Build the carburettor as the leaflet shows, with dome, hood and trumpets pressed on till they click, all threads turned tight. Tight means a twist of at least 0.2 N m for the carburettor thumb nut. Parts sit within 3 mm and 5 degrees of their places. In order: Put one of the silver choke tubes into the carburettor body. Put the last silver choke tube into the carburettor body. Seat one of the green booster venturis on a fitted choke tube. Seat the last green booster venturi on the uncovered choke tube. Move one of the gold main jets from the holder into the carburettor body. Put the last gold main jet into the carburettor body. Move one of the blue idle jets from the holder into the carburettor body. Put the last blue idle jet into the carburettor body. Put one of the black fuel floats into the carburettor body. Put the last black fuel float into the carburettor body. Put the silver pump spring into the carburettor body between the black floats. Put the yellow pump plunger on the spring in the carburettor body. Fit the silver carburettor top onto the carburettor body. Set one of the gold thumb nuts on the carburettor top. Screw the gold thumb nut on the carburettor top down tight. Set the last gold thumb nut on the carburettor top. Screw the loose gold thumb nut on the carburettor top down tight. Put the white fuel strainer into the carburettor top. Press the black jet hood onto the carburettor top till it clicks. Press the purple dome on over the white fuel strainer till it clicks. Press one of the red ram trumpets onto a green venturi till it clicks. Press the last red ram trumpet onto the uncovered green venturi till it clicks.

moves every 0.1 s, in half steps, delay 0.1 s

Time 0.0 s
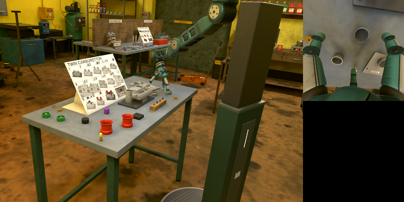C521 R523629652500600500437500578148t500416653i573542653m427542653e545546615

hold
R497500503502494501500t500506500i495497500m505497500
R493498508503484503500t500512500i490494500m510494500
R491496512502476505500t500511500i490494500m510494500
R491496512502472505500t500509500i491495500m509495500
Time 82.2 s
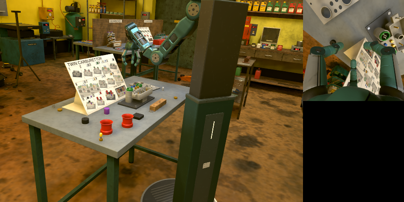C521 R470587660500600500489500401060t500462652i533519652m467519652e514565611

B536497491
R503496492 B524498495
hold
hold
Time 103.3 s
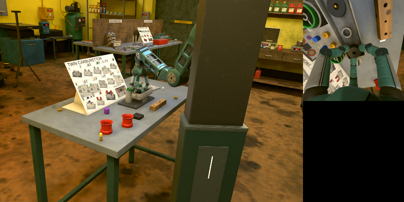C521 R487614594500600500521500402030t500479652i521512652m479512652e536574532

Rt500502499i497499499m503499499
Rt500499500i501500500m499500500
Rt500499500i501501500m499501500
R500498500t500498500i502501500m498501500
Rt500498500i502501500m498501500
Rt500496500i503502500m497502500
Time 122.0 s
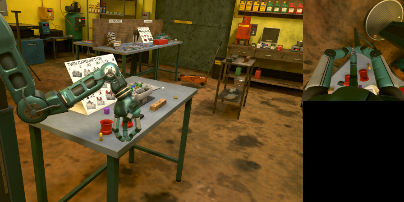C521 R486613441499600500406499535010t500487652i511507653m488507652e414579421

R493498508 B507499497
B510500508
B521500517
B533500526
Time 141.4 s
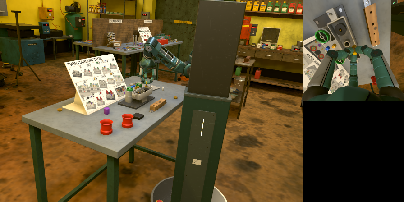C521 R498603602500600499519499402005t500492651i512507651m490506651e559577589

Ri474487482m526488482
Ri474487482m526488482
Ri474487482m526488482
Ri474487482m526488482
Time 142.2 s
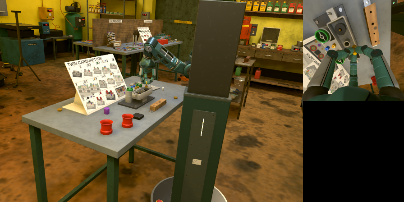C521 R498603601500600500519500402005t500492651i512507651m490506651e559577589

Ri474487481m526489481
R493502508i474487481m526489481
R480506518500498500500i474487481m526489481
R475512521i474487481m526489481
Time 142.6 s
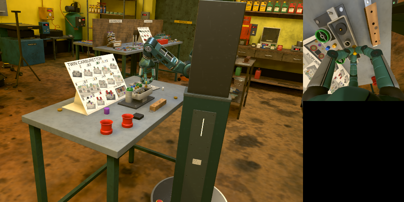C521 R497603602500600500519500402005t500492651i512507651m490506651e559577589

R478520520500498500500i474487481m526489481
R487518512i474487481m526489481
R495508507i474487481m526489481
Ri474487481m526489481
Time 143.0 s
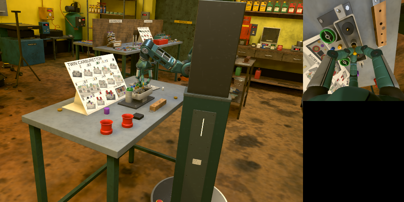C521 R493607606500600500520500402005t500492651i512507651m490506651e557576590

Ri474487481m526489481
R501500498i474487481m526489481
R500504500i474487481m526489481
R500510500i474487481m526489481
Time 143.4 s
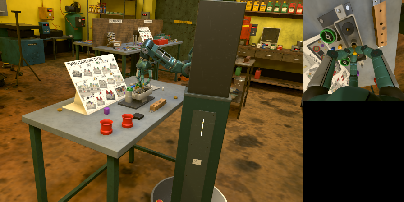C521 R493607606500600500520500402005t500492651i512507651m490506651e557576590

R502514501i474487481m526489481
R502516501i474487481m526489481
R500518500i474487481m526489481
R499520502i474487481m527489481
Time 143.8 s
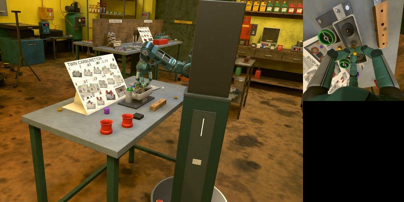C521 R493610606500600500520500402005t500492651i512507651m490506651e558576590

R500518500i474487481m527489481
R500516500t500516490i474488482m527489481
R500516500i474488482m526489481
R502516501i474488482m527489481
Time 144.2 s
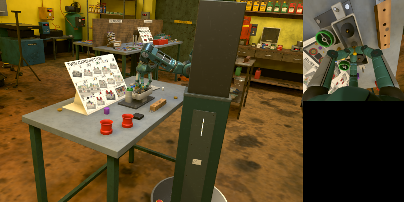C521 R493612606500600500521500402005t500492651i512507651m490506651e559577591

R502516501i474488482m527489481
R502516501i474488482m526490482
R502518501i474488482m526490482
Ri474488483m526490482
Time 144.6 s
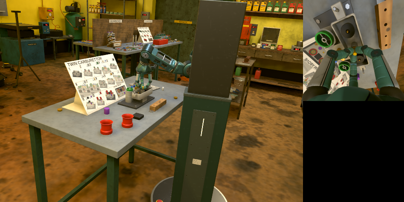C521 R493613606499600500520500402005t500493651i512507651m491505651e559577591

Rt500518489i476486484
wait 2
R503514499
R503510499
R501504498
R503496499
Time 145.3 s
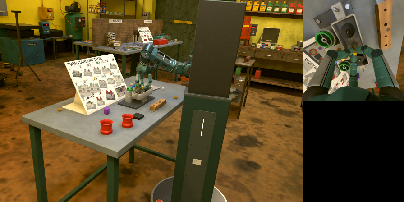C521 R493613606499600500520500402005t500493651i512507651m490506651e559577591

R503494499
hold
hold
Rt500513493i482490489m517490489
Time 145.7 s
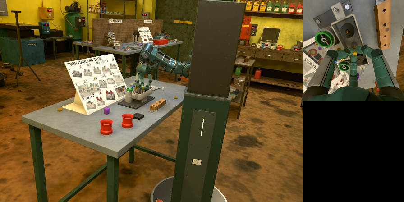C521 R493612606500600500520500402005t500493651i512507651m490506651e559577591

R500498500t500504498i494497497m505497497
R500500500t500499500i501500500m499500500
R499498502t500499500
R502486511500498500500t500498499i501501499m499501499
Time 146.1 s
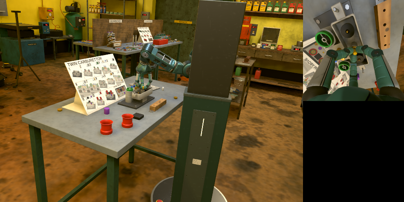C521 R493612606500600500521500402009t500491652i514508652m489507652e559577591

R503470527500496500500t500498499i502501499m499501499
R508468560500494500500t500492500i505503500m495503499
R512476590500492500500t500486501i510506501m490506501
R514486607500488500500t500481501i514508501m486508501
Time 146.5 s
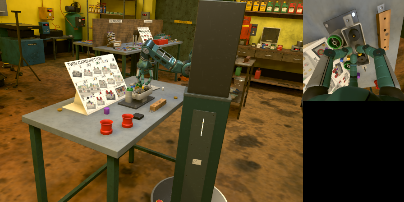C521 R494607617500600500525500403022t500483651i519511652m483510651e559577594

R513494611500488500500t500480501i516509501m484509501
R511512609500488500500t500481501i517510501m483510501
R513530605502488501500i511506500m488507500
R514542603502488501500i505503500
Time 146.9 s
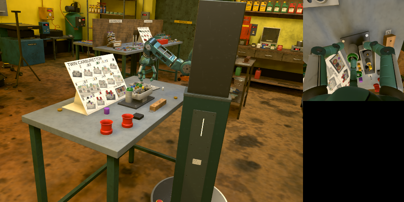C521 R497609640500600499533499406066t500459653i537521653m465520653e560576602

R512548600502490501500
R512550600502490501500t500499500
R513552598502490501500
R512550596502490501500
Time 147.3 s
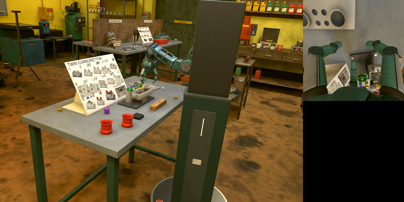C521 R500617659500600499540499408070t500457653i538522653m462522652e561576608

R509548591501490503500
R508538571499492502500
R506526549500494500500
R502512524
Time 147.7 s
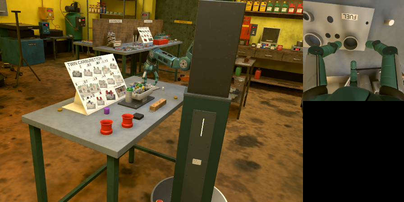C521 R502627677500600499546499411070t500457653i538522653m462522652e559572618

R502504507
hold
R501500498502500501500
hold
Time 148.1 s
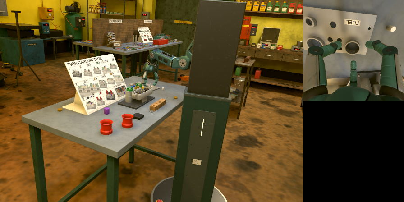C521 R502627678500600499546499411070t500457653i538522653m462522652e559572618

R498502499t500503500i497498500m502499501
R494512500t500505500i495497500m504498501
R492524499t500506500m504498500
R494530500t500506500i495497500m505497500
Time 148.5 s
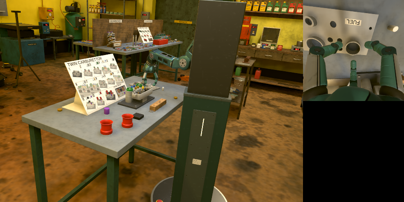C521 R501629678500600500546500411064t500460653i535520653m464520653e559572618

R498526499t500506500i495497500m505497500
R500516500t500506500i495497500m505497500
Rt500506500i495497500m505497500
Rt500506500i495497500m505497500
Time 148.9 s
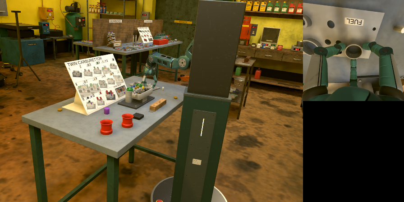C521 R501633678500600500546500411049t500469653i529517653m471517653e558572619

Rt500501500i495497500m505497500
Ri499500499m505497499
Rt500510497i490494496m509495496
Rt500525490i472484486m526485486
Rt500537480i459476471m539477472
Rt500539477i456474466m542475467
hold
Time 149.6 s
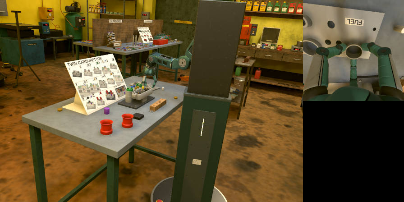C521 R501633678500600500546500411042t500471652i526515652m475514652e558572618

Ri457475467
R500496500
R500492500
R499484502
R499478502
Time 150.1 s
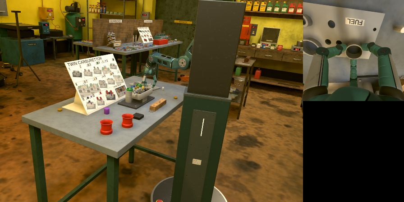C521 R501633678500600500546500411041t500472652i526515652m476514651e558572618

R499468504502502501500
R495458507502508501500i457474467m541477470
R488440517502518501500
R481426523502526501500
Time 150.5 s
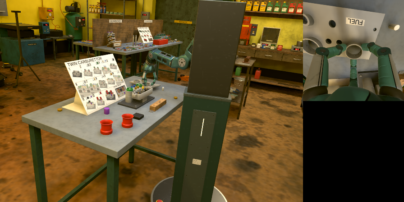C521 R500626679500600500543499410041t500472652i526515652m476514651e558571619

R477420528502532501500
R479422529502534501500
R478424530502534501500
R480426527502532501500
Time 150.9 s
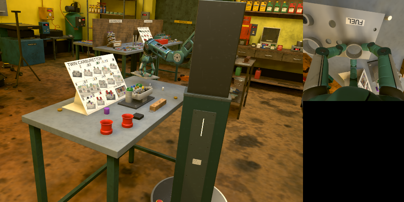C521 R496610685500600500521500402041t500472652i526515652m476514651e550565625

R484440522503526499500
R491458514501518498500
R495478507
R499490502502502501500i457474467
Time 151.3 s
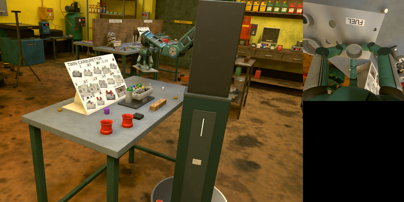C521 R493600689500600499504499400041t500472652i526515652m476514651e543558630

Ri457474467
R501496498504500499500i457474467
R500496500i457473467
Ri457473467
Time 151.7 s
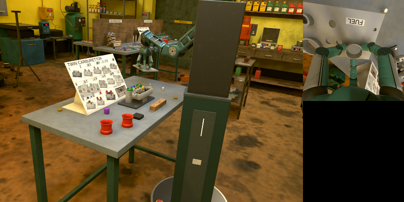C521 R493599689500600500504500400041t500472652i526515652m476514651e543557630

Ri457473467
Ri457473467 B494500499
Ri457473466 B485500497
Ri457473466 B473500494
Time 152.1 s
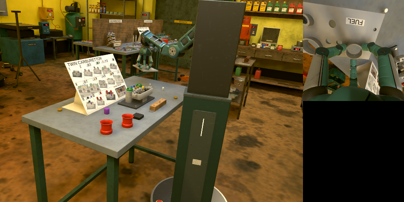C521 R492600689500600500504500400041t500472652i526515652m476514651e542557630

Ri457473466 B462500491
Ri457473467 B452501489
Ri457473467 B444501487
Ri457473466 B438501487
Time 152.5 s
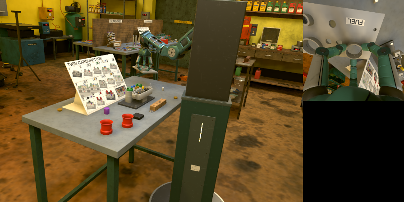C521 R492600672500600500500500400041t500472652i526515652m476514651e540557611

Ri457473466 B434501486
Ri457473467 B432501485
Ri457473467 B431501485
Ri458473467 B432501485
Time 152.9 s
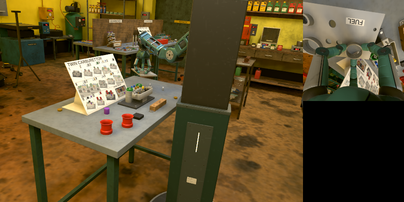C521 R489600651500600500497500400041t500472652i526515652m476514651e536557592

Ri458473466 B436501485
Ri458472466 B442501487
Ri458472467m540477471 B449501489
Ri458472467 B457500491
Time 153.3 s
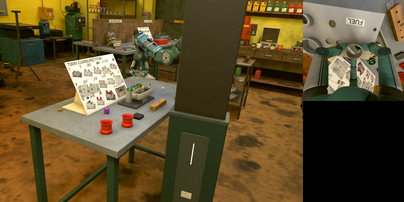C521 R486599627500600500492500400041t500472652i526515652m476514651e529557563

Ri458472466 B467500494
Ri458472466 B479500495
Ri458472467 B490500496
Ri458472466
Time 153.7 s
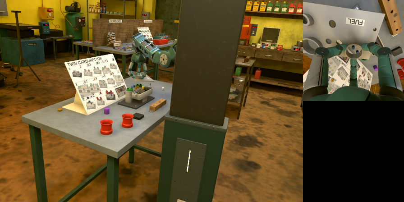C521 R484599618500600501491501400041t500472652i526515652m476514651e526557554

Ri458472466
Ri458472466
Ri458472466
Ri458472466
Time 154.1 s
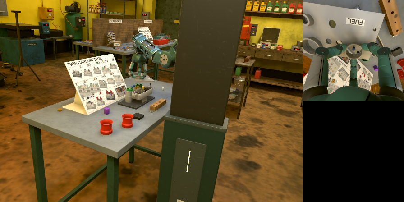C521 R485600620500600500491500400041t500472652i526515652m476514651e527557554

Ri458472466
Ri458472466
Ri458472466
Ri458472466
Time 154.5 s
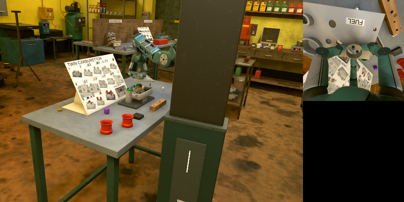C521 R485600619500600500491500400041t500472652i526515652m476514651e526557554

Ri458472466m540477472
R497496501503502499500i458472466
R491496512503506499500i458472466
R484496526502512501500i458472466
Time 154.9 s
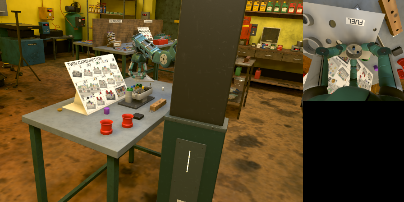C521 R484600620500600500489500401041t500472652i526515652m476514651e526557554

R476498542502520501500i458472466m540478472
R475498546502522501500i458472466
R478496537503518499500i458472466
R485496522503512499500i458472466
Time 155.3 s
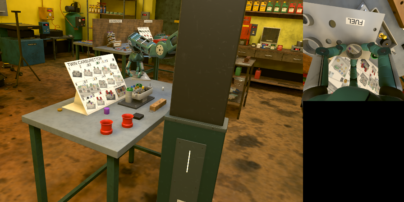C521 R480600628500600500476500403041t500472652i526515652m476514651e521547561

R492494510i458472466
Ri458472466
Rt501538477i458471466m539478473
Rt501538477i458471466m539478473
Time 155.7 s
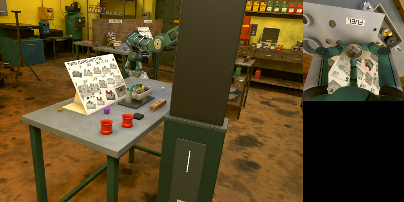C521 R478600630500600500473500404041t500472652i526515652m476514651e518540564

Rt501538477i458471466m539478473
R501498498t501538477i458471466
R499498485503508499500t501538477i458471466
R496496469503518499500t501538477i458471466
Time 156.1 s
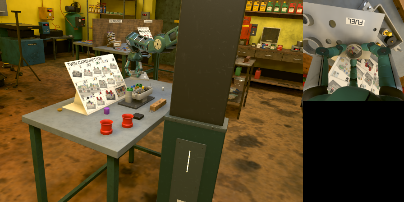C521 R478600630500600500473500404041t500472652i526515652m476514651e518540564

R492496457502526501500t501538477i458471466m539478473
R493498449502530501500t501538477i458471466
R493498444501532498500t501538477i458471465
R493498442501534498500t501538477i458471466
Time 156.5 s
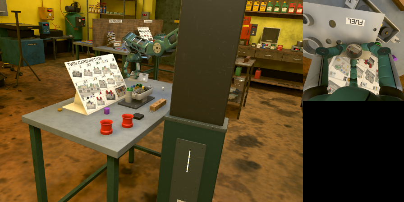C521 R477600621499600501455500411041t500472652i526515652m476514651e517544560

R491496443501534498500t501538477i458471466
R492498442501534498500t501538477i458471466m539478474
R492498442501534498500t501538477i458471466m539478474
R493502442501532498500t501538477i458471466m539478474
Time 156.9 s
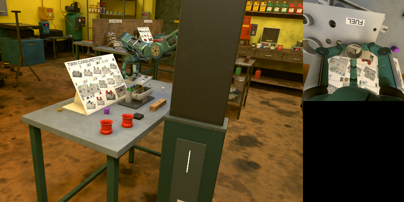C521 R475600607500600501432500427041t500472652i526515652m476514651e514548553

R493506455501526498500t501538477i458471466m539478474
R497516467501520498500t501538477i458471466m539478474
R498512482t501538477i458471466m539478474
R501504492t501538477i458471465m539478474
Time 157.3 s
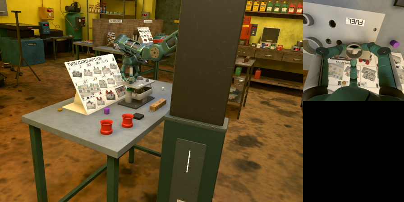C521 R473603600500600501422501438041t500472652i526515652m476514651e513549550

R500496500500500500500t501538477i458471465m538478474
Rt501538477i458471465
R502498501501500498500t501538477i458471465
R500498500500500494500t501538477i458471466
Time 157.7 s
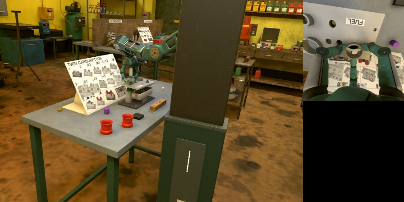C521 R473603600500600500422500438041t500472652i526515652m476514651e513549550

R500498500501498492500t501538477i458471466
R500502500501498492500t501538477i458471466m538479475
R500510500501498492500t501538477i458471466m538479475
R500512500t501538477i458471466m538479475
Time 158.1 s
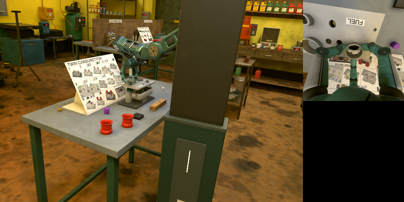C521 R473605600505600500422504437041t500472652i526515652m476514651e511546551

R500514500t501538477i458471465
R502514501t501538477i458471465m538479475
R502510501t501538477i458471465m538479475
R501506498t501538477i458471465m538479475
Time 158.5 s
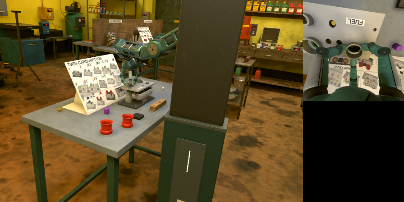C521 R473608601505600500423504437041t500472652i526515652m476514651e510545551

Rt501538477i458471465m538479475
Rt501538477i458471465m538479475
Rt501538477i458471465m538479475
Rt501538477i458471466
Rt501538477i458470466m538479476
Rt501538477i458470465m538479476
R503496499t501538477i458470465m538479476
Ri459470465m538479475
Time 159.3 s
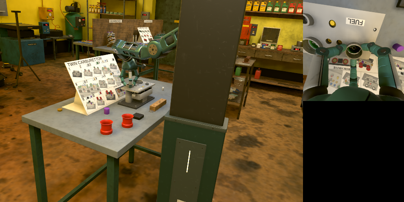C521 R473608600505600500422504437041t500472652i526515652m476514651e510545551

Rt501538477i459470465m538479476
Rt501538477i459470465m538479476
R500496500t501538477i459470465m538479476
Rt501538477i459470465m537479476
Rt501538477i459470465
R501498498t501538477i459470465
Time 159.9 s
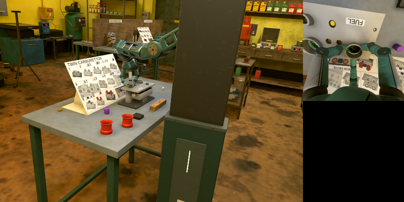C521 R473608601505600500423504437041t500472652i526515652m476514651e510545551

R501504498t501538477i459470465
R501510498t501538477i459470465m537479476
R501516498t501538477i459470465m537479476
R501516498t501538477i459470465m537479476
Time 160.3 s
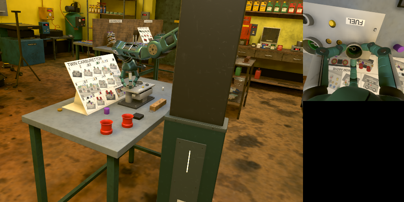C521 R473610600505600500423504437041t500472652i526515652m476514651e510545551

R503510499t501538477i459470465m537479476
Rt501538476i459470465m537479476
R503500499t501538476i459470465m537479476
Rt501538477i459470465m537480477
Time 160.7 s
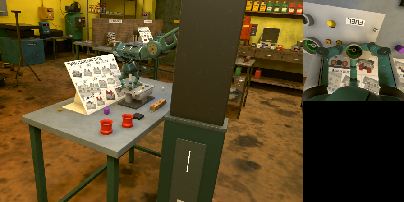C521 R473612600505600500423504437041t500472652i526515652m476514651e510545551

Rt501538477i459470465
R500502500499502502500t501525488i471480483m524487488
R502502501500502506500t500504499i495496499m505497499
R503500499499500508500t500499500i501500500m500500501
R503500499t500499500m499500500
